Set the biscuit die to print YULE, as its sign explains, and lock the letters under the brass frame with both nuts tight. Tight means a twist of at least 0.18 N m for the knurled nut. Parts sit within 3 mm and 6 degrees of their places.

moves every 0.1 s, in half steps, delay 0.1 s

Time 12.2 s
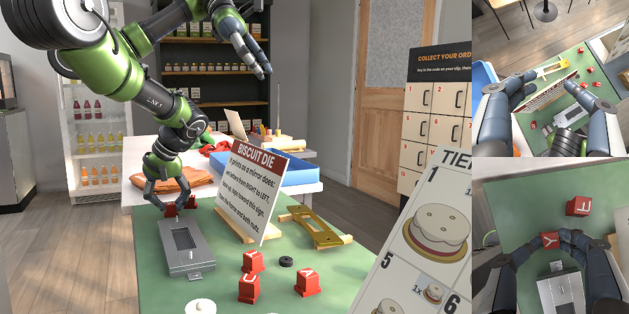C512 R460574455504594534597489519021t500481645i512520647m488520647e443476372 L516494442554583485473500404042t500530646i512471647m488471647e415485446

Rt500508498i500493498
hold
hold
hold
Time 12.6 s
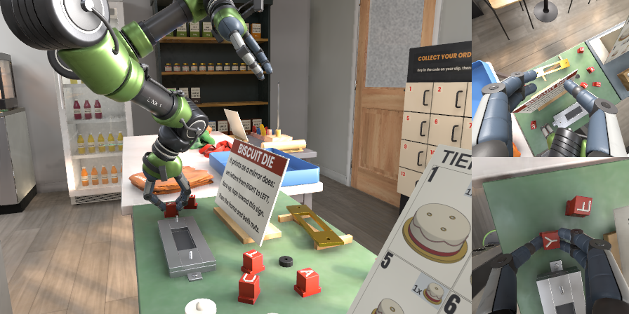C512 R460574455504594534597489519021t500482645i512520646m488520646e443476372 L516494442554583485473500404042t500530646i512471647m488471647e415485446

R500496498
R500488498
R500478498
R498462496500498500500
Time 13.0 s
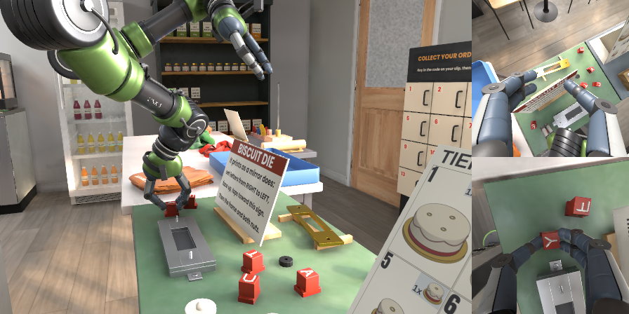C512 R460574455504594534597489519021t500482645i512520646m488520646e443476372 L516494442554583485473500404042t500530646i512471647m488471647e415485446

R497452494500496500500
R501450490500486500500
R504456485500478500500
R508468479500466500500
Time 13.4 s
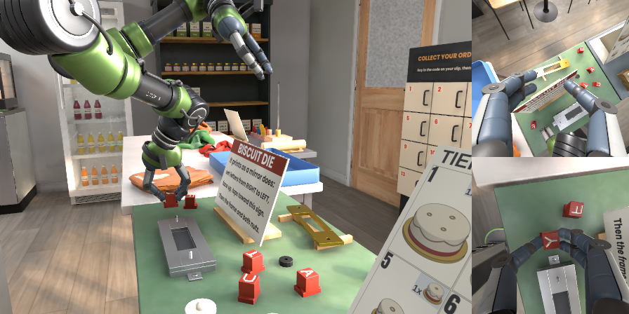C512 R460567454503594534597489523021t500482645i512520646m488520646e441478368 L516494442554583485473500404042t500530646i512471647m488471647e415485446

R509480475500456500500
R511488471500450500500
R509492471500448500500
R509494469500446500500
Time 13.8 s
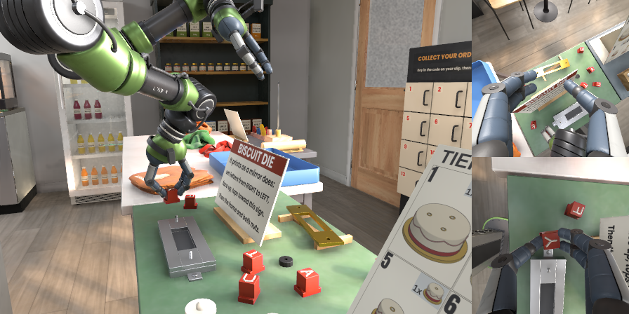C512 R462564451495594534589489544021t500482645i512520646m488520646e442477368 L516494442554583485473500404042t500530646i512471647m488471647e415485446

R509496469500446500500
R511496469500446500500
R511496469500446500500
R511494469500446498500
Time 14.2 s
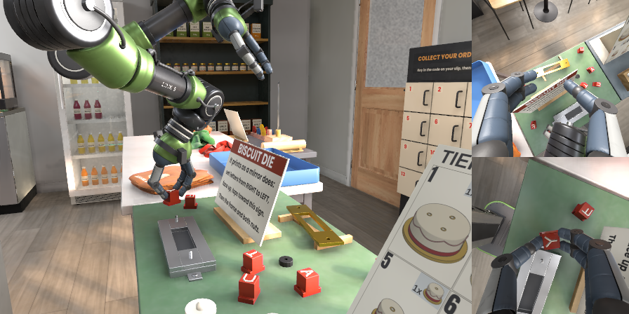C512 R463563446486594532573489567021t500482645i512520646m488520646e445476370 L516494442554583485473500404042t500530646i512471647m488471647e415485446

R509494469500446498500
R509494471500446500500
R509494471500446500500
R511496471500446500500
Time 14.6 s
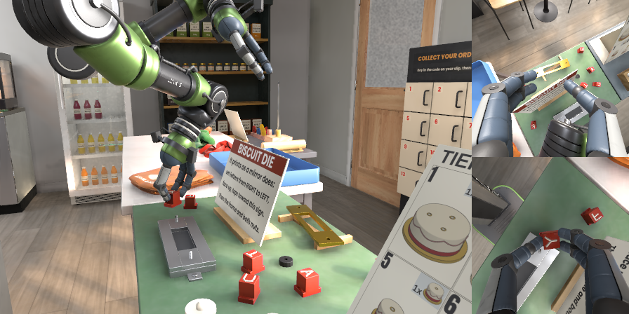C512 R465563442477594527551488585021t500482645i512520646m488520646e446475373 L516494442554583485473500404042t500530646i512471647m488471647e415485446

R511496469498446498500
R511494471500448498500
R509494469498448498500
R509494469500446500500
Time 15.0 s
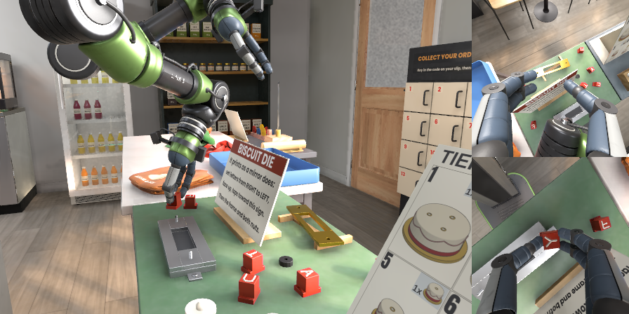C512 R466562437471594519525488596021t500482645i512520646m488520646e447474374 L516494442554583485473500404042t500530646i512471647m488471647e415485446

R509496471500446500500
R509496471500446500500
R507496471500446500500
R507494469500446498500
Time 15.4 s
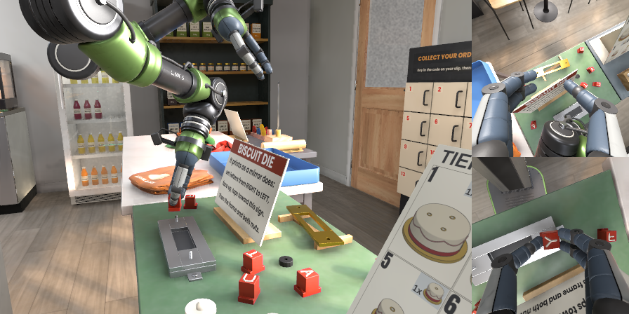C512 R468562433467594510496488599021t500482645i512520646m488520646e447473375 L516494442554583485473500404042t500530646i512471647m488471647e415485446

R507494469500446498500
R509494471500446498500
R509496471500446500500
R509496471500446500500
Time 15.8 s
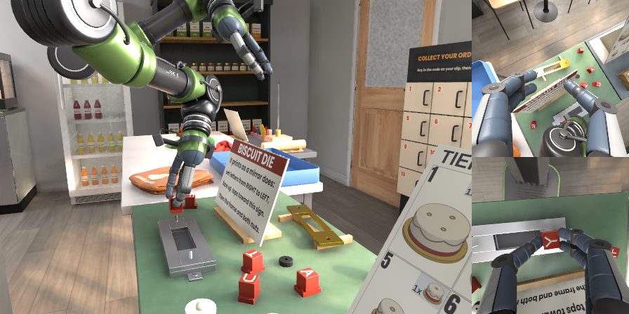C512 R469561428466594500468488594021t500482645i512520646m488520646e445475374 L516494442554583485473500404042t500530646i512471647m488471647e415485446

R509496469498446500500
R509494471500446498500
R507494471500446498500
R507494469500446498500
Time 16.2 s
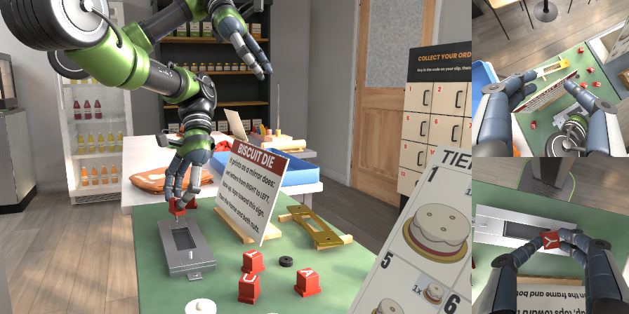C512 R471560424467594490443488581021t500482645i512520646m488520646e443476371 L516494442554583485473500404042t500530646i512471647m488471647e415485446

R507496469500448500500
R507496469500448500500
R507496471500446500500
R507496471500446498500
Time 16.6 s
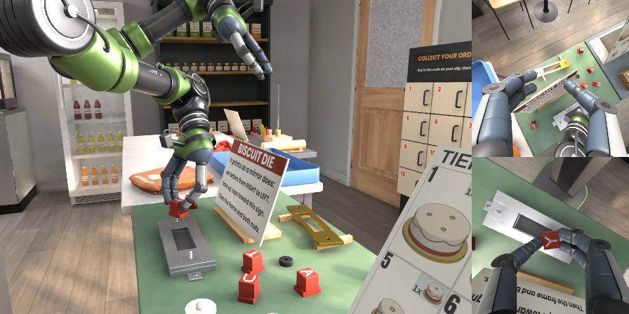C512 R472560419471594481422488562021t500482645i512520646m488520646e440479367 L516494442554583485473500404042t500530646i512471647m488471647e415485446

R507494471500446498500
R507494469500446498500
R507494469500446500500
R507496469500446500500
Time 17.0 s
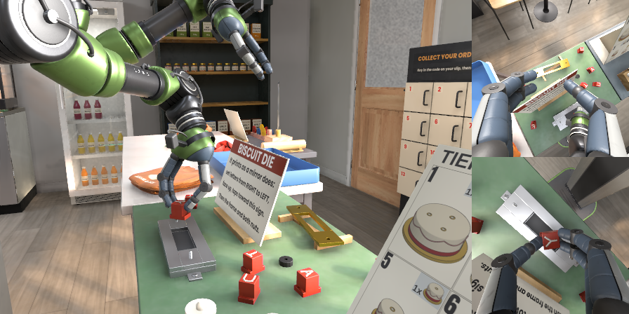C512 R474559415477594475409489540021t500482645i512520646m488520646e436481361 L516494442554583485473500404042t500530646i512471647m488471647e415485446

R507496469500446500500
R507496469500446500500
R507496471500450500500
R506496477500462498500
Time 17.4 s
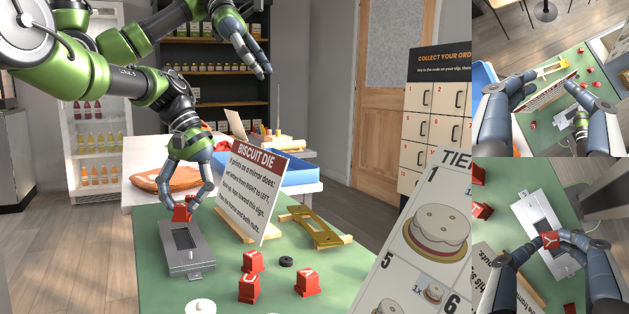C512 R475559410486594468401488509021t500482645i512520646m488520646e433483353 L516494442554583485473500404042t500530646i512471647m488471647e415485446

hold
R499498494
hold
hold
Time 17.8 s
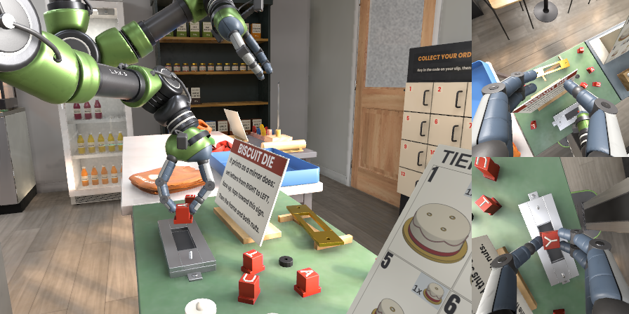C512 R476558408491594467401489496021t500482645i512520646m488520646e430484348 L516494442554583485473500404042t500530646i512471647m488471647e415485446

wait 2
R501498490500486500500
R502498482500470500500
R504502477500462500500
R504506477500464500500
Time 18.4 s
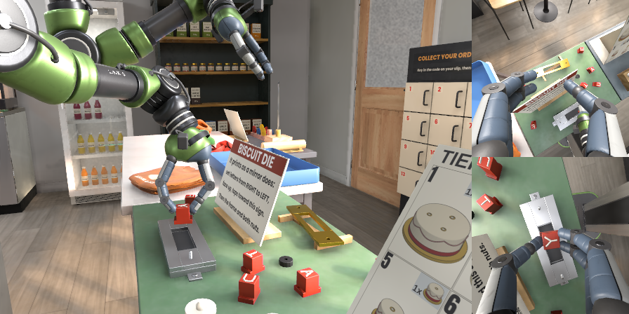C512 R476558407493594466401489491021t500482645i512520646m488520646e430484347 L516494442554583485473500404042t500530646i512471647m488471647e415485446

R502512484500476500500
R501514490500486500500
R500512496
hold
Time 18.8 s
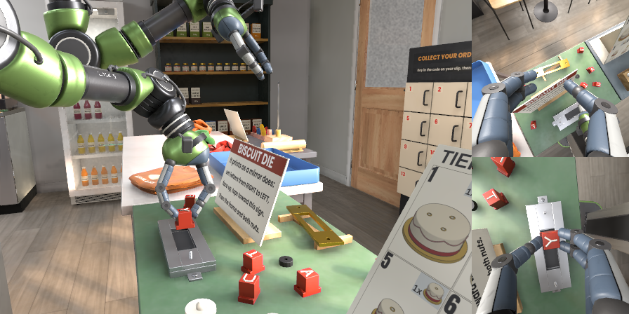C512 R477560404498594466404489475021t500482645i512520646m488520646e428485342 L516494442554583485473500404042t500530646i512471647m488471647e415485446

hold
hold
R498500498
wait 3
R498502500500498500500t500507498
R498506502
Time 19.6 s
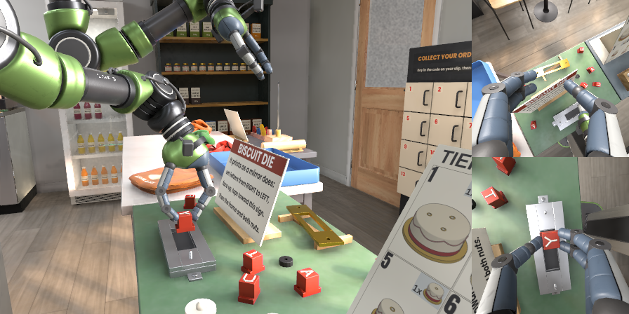C512 R477561404498594466404489474021t500482645i512520646m488520646e428485342 L516494442554583485473500404042t500530646i512471647m488471647e415485446

R498518502
R498530500
R498538500
R498538498
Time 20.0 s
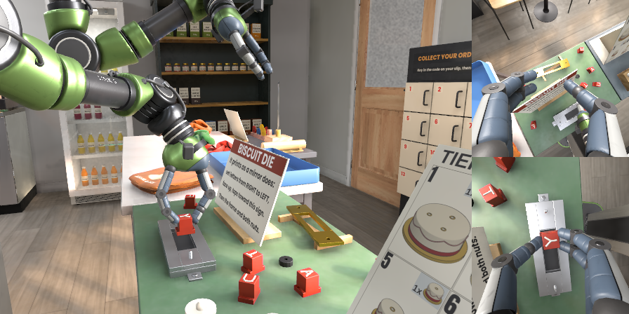C512 R477563405499594465404489474021t500481645i512519646m488519646e428485343 L516494442554583485473500404042t500530646i512471647m488471647e415485446

R498532498
R498524498
R500516498
R500508500
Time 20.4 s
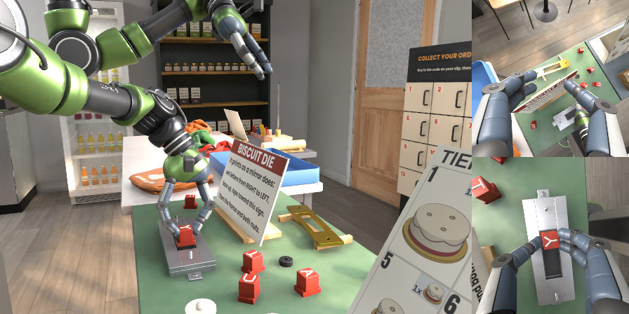C512 R477569405499594465404489473021t500481645i512519646m488519646e429485345 L516494442554583485473500404042t500530646i512471647m488471647e415485446

R498504500
R496502498
R498504498
R500506496
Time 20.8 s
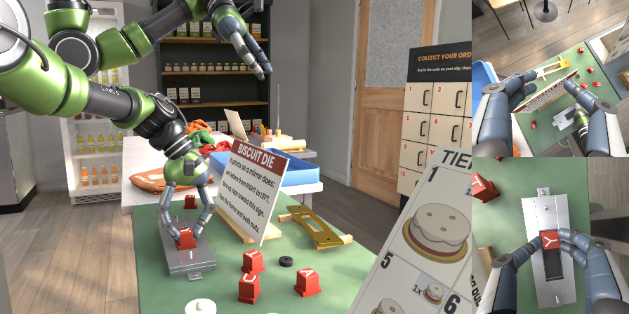C512 R477570405499594466404489473021t500481645i512519646m488519646e429485345 L516494442554583485473500404042t500530646i512471647m488471647e415485446

R500508496
R500508496
hold
R500504498
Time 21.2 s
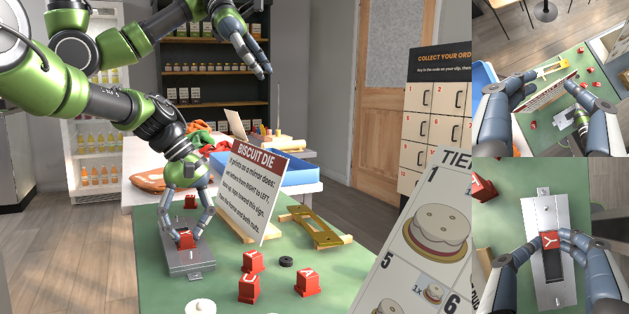C512 R477571404499594465404489473021t500481645i512519646m488519646e429485345 L516494442554583485473500404042t500530646i512471647m488471647e415485446

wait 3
Rt500504499i500496499m500496499
Rt500499500i500499500m500499500
Rt500498500i500502500m500502500 L498498498
Rt500497500i500503500m500503500
Rt500497500i500504500m500504500
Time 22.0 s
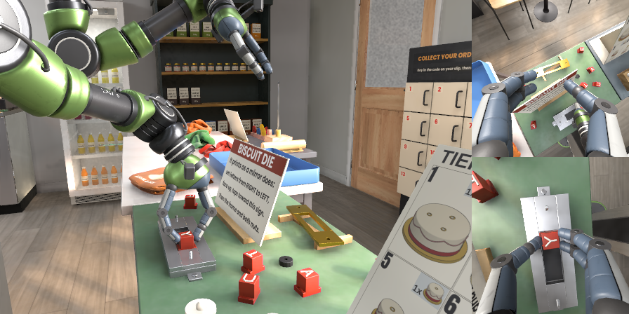C512 R477572404499594466404489473023t500480645i512520647m488520647e429485345 L516494442554583485473500404042t500530646i512471647m488471647e415485446

Rt500493500i500506500m500506500
hold
hold
hold
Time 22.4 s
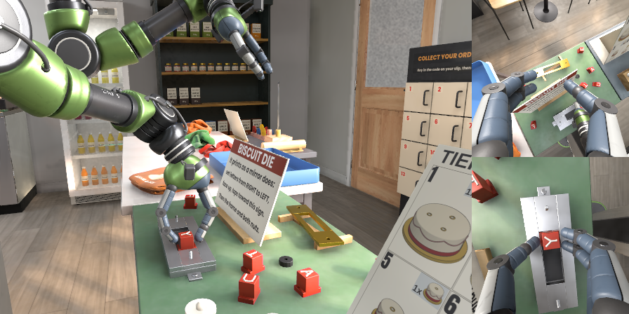C512 R477572404499594465404489473034t500474645i512525647m488525647e429485345 L516494442554583485473500404042t500530646i512471647m488471647e415485446

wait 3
R498496498
R498492498
R498482498
R500470496
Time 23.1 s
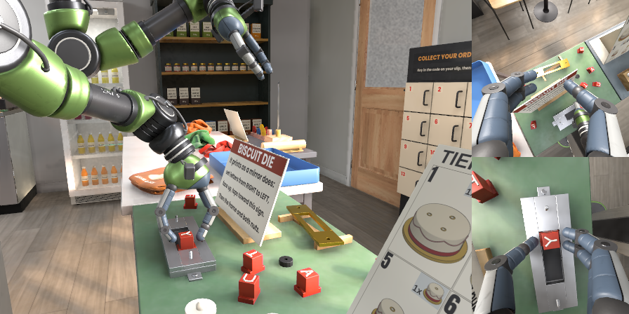C512 R477571404499594466404489473037t500472645i512527647m488527647e429485345 L516494442554583485473500404042t500530646i512471647m488471647e415485446

R509454491502506500500t500498500i500502500m500502500
R522438480504516500500
R541428465506526499500
R555422450508536497500
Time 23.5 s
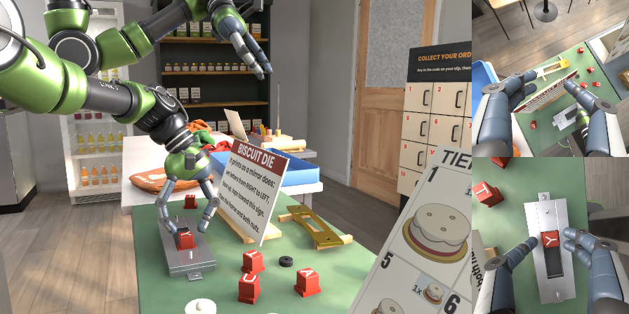C512 R478566403498594467404489476040t500471645i512528647m488528647e428485343 L516494442554583485473500404042t500530646i512471647m488471647e415485446

R566420441510544497500 L498500496
R574418436510548495500 L497502494
R577418433510550495500 L496512484
R577418433509552493500 L492530467
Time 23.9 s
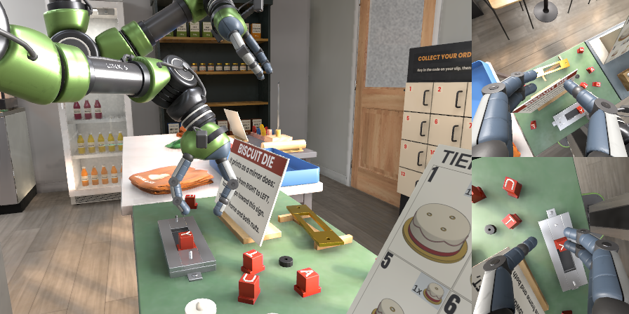C512 R487554396492596472401491496041t500470645i512529647m488529647e427485339 L516495442554583485473500404042t500530646i512471647m488471647e415485446

R577418431509552493500 L490552445502500498500
R575418432509552493500 L485574421
R577418431507552491500 L484588405504500496500
R577418433507552491500 L481598395
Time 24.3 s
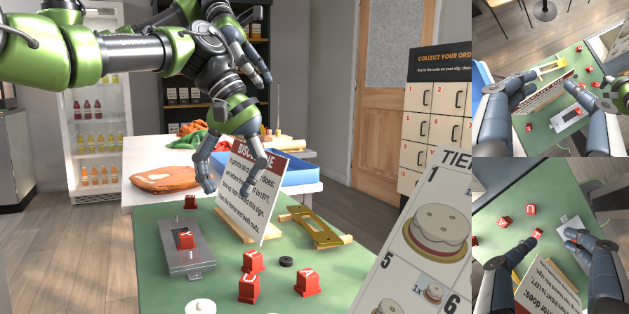C512 R498543387489597479402493519041t500470645i512529647m488529647e428485339 L515499437554583485473501404042t500530646i512471647m488471647e410485444

R577420433505552491500 L480602391504500496500
R575420434505552489500 L480604390504500496500
R575420434505552489500 L480604390504500496500
R574420436505550489500 L480604390
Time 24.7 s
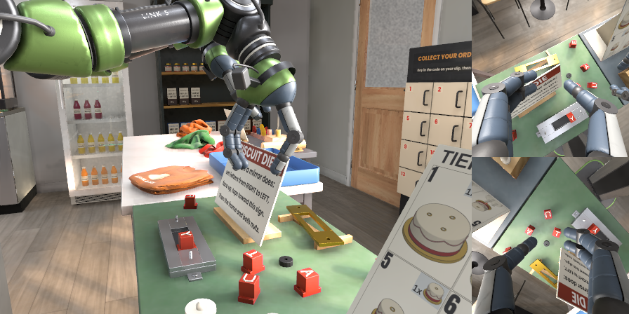C512 R512529376489599488413496549041t500470645i512529647m488529647e433485341 L513516419556582487473503404042t500530646i512471647m488471647e401485445

R568426440503546490500 L480604390504500496500
R557438450503538492500 L480604390
R540456463501528494500 L480604390504502496500
R522472478 L482604389502502496500
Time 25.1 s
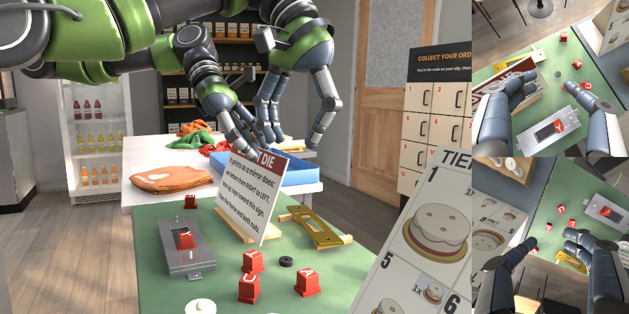C512 R523518366491599493428499569041t500470645i512529647m488529647e441484343 L510533402557581489473506404042t500530646i512471647m488471647e399484448

R509486489500508498500 L482604389502502496500
L480604390502500496500
L482602393502500496500
L481600399502500498500
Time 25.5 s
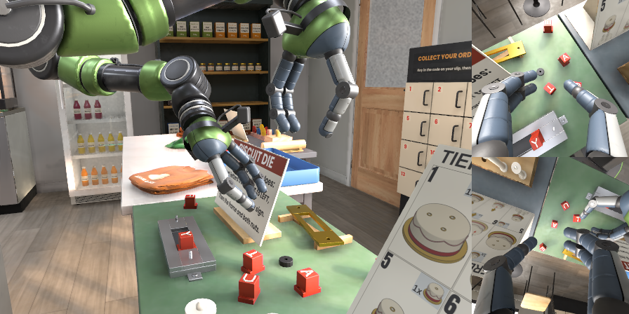C512 R526514364492600494433499574041t500470645i512529647m488529647e443483344 L508549385559580490473508404042t500530646i512471647m488471647e405485448

L487588415502500498500
L489574439
L492552463
L494534481
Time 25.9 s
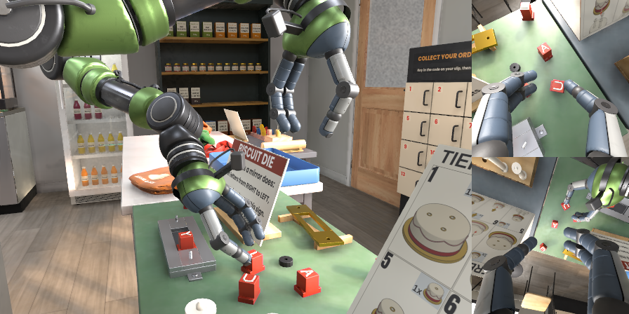C512 R526514364492600494433499574041t500470645i512529647m488529647e443483344 L506563372560579491474510404042t500530646i512471647m488471647e413485443

hold
hold
hold
hold
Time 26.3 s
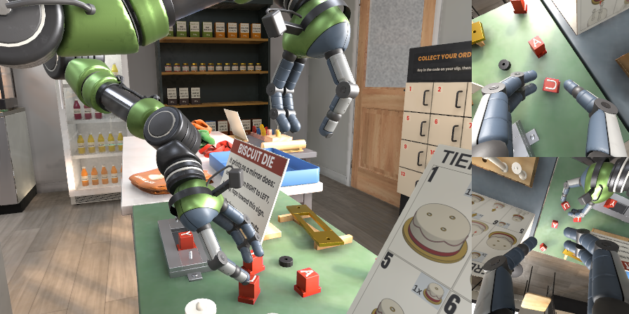C512 R526514364492600494433499574041t500470645i512529647m488529647e443483344 L505568369560579491473510404042t500530646i512471647m488471647e416485441

hold
hold
R498498502 L498500502
hold
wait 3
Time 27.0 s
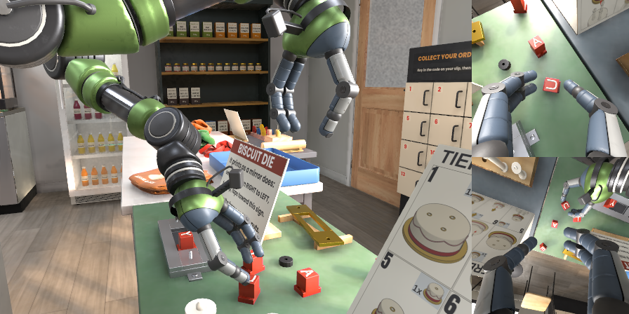C512 R526514364492600494433499574041t500470645i512529647m488529647e444483344 L505568369560579491473510404042t500530646i512471647m488471647e416485441

L498500502
L498504500500502498500t500499500
L498516502t500496499i500503500m500503500
L498528500t500498500
L500532500t500497500
L498534500500502500500t500501500i500500501m500500501
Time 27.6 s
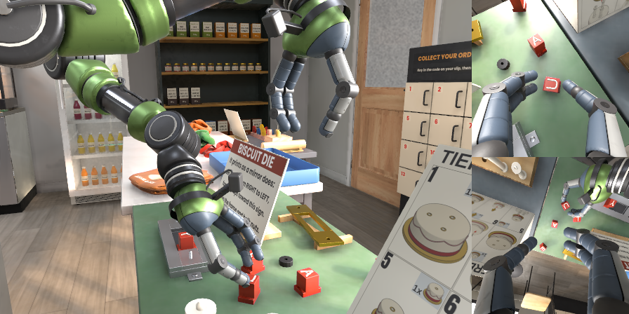C512 R526514364492600494433499574041t500470645i512529647m488529647e444483344 L505570369561579491473510404038t500528645i512473646m488473646e416485440

L498524500t500500501i500500501m500500501
L498516500t500501500i500499500m500499500
Li500501499m500501499
hold
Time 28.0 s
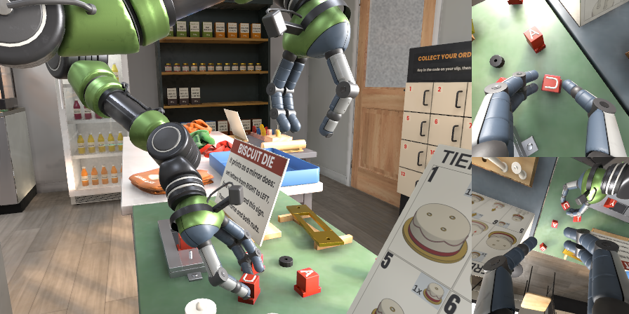C512 R526514364492600494433499574041t500470645i512529647m488529647e444483344 L505574369561579490472510405038t500528646i512473647m488473647e418485439

hold
Lt500496500i500504500m500504500
Lt500495500i500504500m500504500
Lt500495500i500504500m500504500
Lt500495500i500504500m500504500
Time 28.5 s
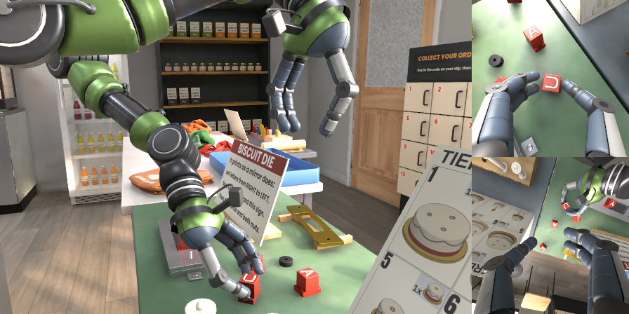C512 R526514364492600494433499574041t500470645i512529647m488529647e444483344 L505575369561579490472510405034t500527645i512475646m488475646e418485439

Lt500495500i500504500m500504500
Lt500495500i500504500m500504500
Lt500495500i500504500m500504500
Lt500499500i500501500m500501500
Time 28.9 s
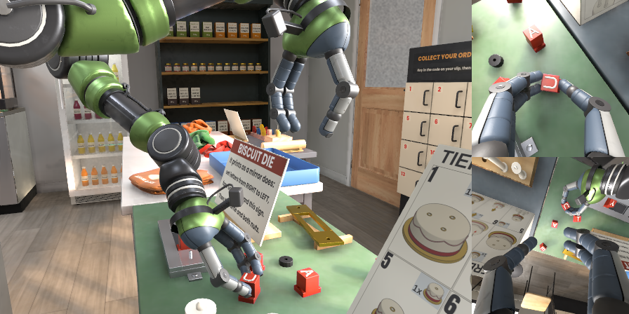C512 R526514364492600494433499574041t500470645i512529647m488529647e444483344 L505575369561579490472510405023t500520646i512480646m488480647e418485439

Lt500496498i500503499m500503499
Lt500492497i500505498m500505498
Lt500491497i500506498m500506498
Lt500491497i500507498m500507498
hold
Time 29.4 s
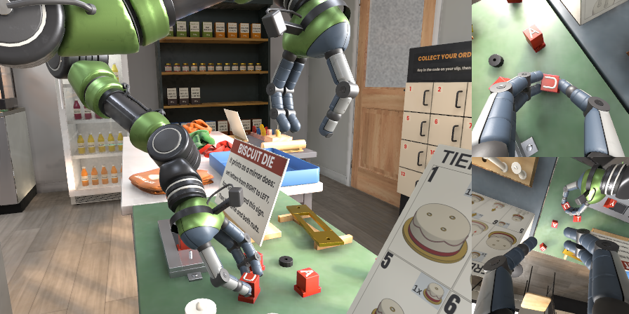C512 R526514364492600494433499574041t500470645i512529647m488529647e444483344 L505575369561579490472510405021t500519645i512481646m488481646e418485439

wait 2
L498496500
L498488500
L498478500
L496462502
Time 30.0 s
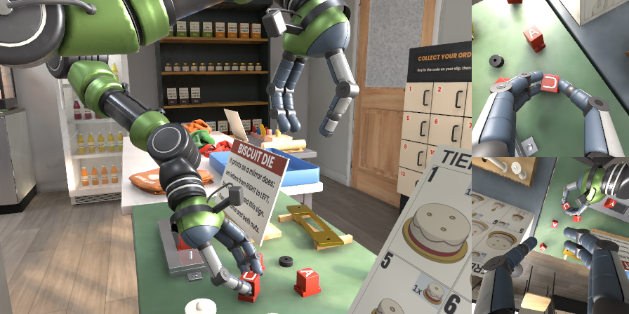C512 R526514364492600494433499574041t500470645i512529647m488529647e444483344 L505574369561579490472510405021t500519645i512481646m488481646e418485439

L493450507500504500500
L484446522500512500500
L472452539500524500500
L458464559500534500500
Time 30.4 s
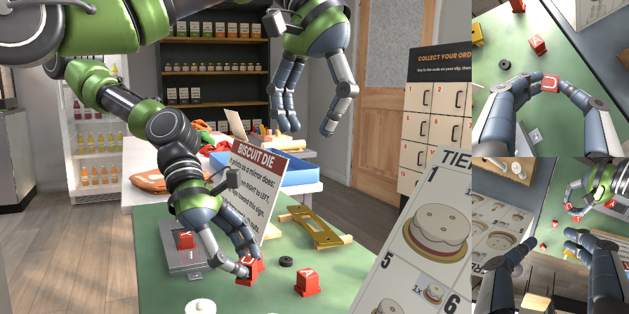C512 R526514364492600494433499574041t500470645i512529647m488529647e444483344 L504567371560579488469510405021t500519645i512481646m488481646e415485442

L447474572500544500500
L440480581500550498500
L439482583500552498500
L437484585500554498500
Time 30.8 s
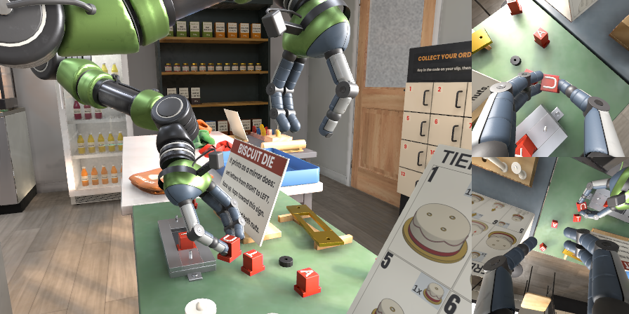C512 R526514364492600494433499574041t500470645i512529647m488529647e444483344 L496563382556579475448510415021t500519645i512481646m488481646e405485448

L437484585500554500500
L437486585500554500500
L437486585500554500500
L437486585500552500500
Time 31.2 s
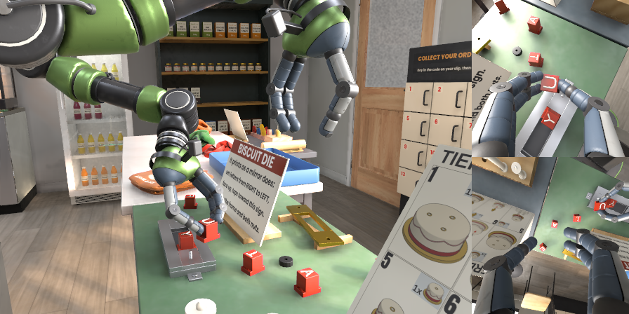C512 R526514364492600494433499574041t500470645i512529647m488529647e444483344 L487561395547579460426510433021t500519645i512481646m488481646e396484449

L439488583500552500500
L446494574500546502500
L456500561502538502500
L470508541502526502500
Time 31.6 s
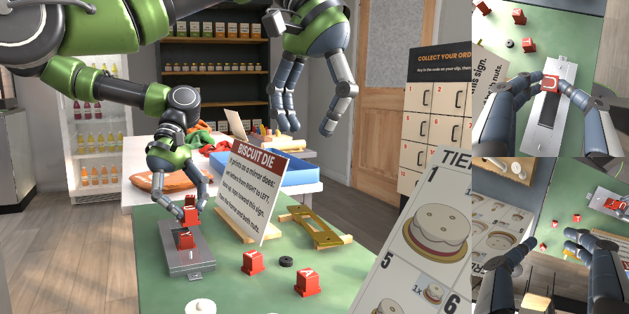C512 R526514364492600494433499574041t500470645i512529647m488529647e444483344 L478559407535578448411510455021t500519645i512481646m488481646e393483445

L482514524502516500500
hold
L496508504
hold
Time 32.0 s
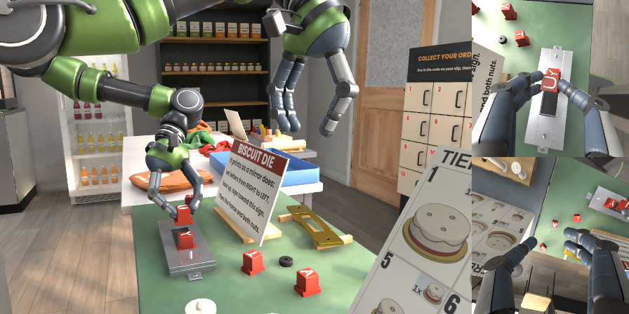C512 R526514364492600494433499574041t500470645i512529647m488529647e444483344 L475561411530578446407510464021t500519645i512481646m488481646e394484444

L498502500
hold
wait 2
L496500500502500496500
L496502500503500492500
